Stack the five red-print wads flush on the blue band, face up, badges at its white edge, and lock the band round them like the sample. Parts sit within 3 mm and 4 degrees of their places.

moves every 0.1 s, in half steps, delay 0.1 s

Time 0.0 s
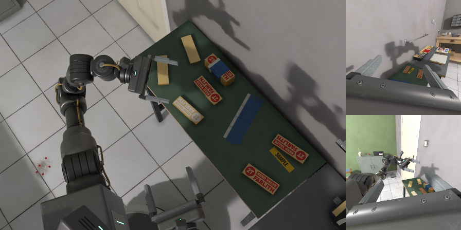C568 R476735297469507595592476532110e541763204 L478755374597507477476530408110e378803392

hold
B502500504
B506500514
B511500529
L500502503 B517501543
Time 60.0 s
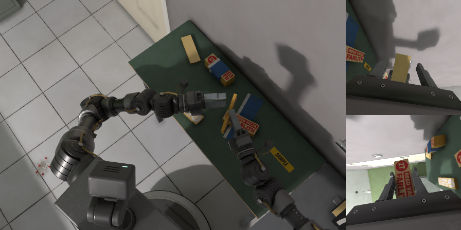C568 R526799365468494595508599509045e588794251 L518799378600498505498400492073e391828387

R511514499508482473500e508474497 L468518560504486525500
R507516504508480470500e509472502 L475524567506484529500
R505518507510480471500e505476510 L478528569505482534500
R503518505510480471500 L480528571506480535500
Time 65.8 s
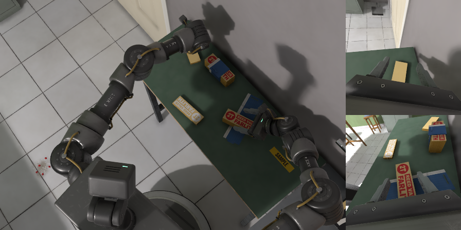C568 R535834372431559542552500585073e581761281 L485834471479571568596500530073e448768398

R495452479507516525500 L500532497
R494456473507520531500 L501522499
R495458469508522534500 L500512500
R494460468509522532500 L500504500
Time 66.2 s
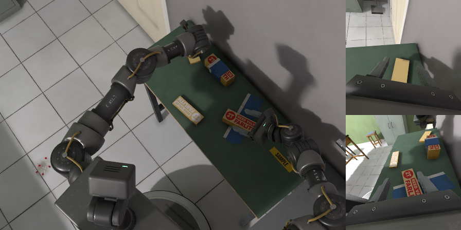C568 R534824367428544553562507578073e588766268 L485840470479571568596500530073e449771398

R493462469510522533500
R494462471510522533500
R497462470509522535500
R497460470508522534500
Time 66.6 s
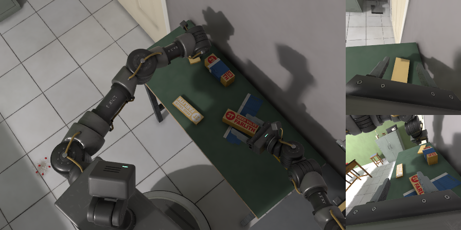C568 R533816361429523567571517568073e592775253 L485840470479571568596500530073e449771398

R495460469508522534500
R497460468510522533500e503536449
R498462469510522533500
R498462469510522533500
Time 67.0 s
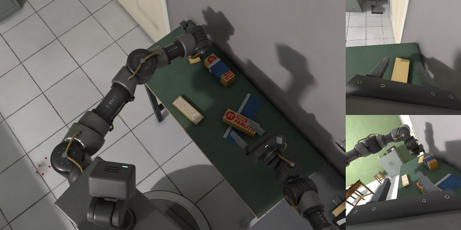C568 R532807354439501579575532557073e592782242 L485840470479571568596500530073e449771398

R500464470509520532500
R500470473507518528500
R500474479505514521500
R498482485505510515500
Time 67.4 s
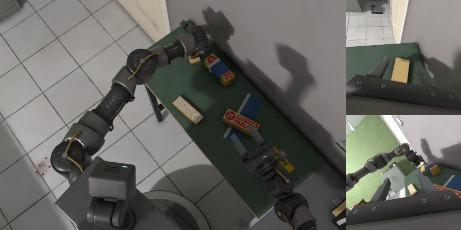C568 R532802349450487586575543550073e591789235 L485840470479571568596500530073e449771398

R500490492503506508500
R500496497502502504500
hold
hold
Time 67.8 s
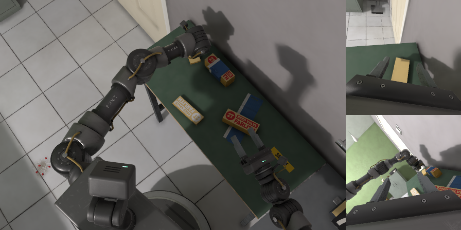C568 R532800347454483587574547548073e591791234 L485840470479571568596500530073e449771398

L499506499
L499516499
L500526500
L500530500
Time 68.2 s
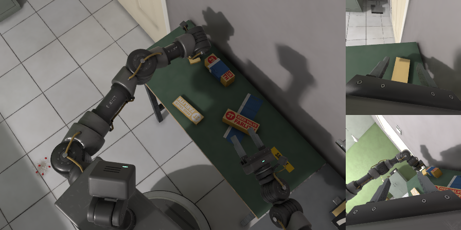C568 R532800347454483587574547548073e591791234 L485842470479571568596500530073e449773397

L500526500
L500518500
L501508499
hold
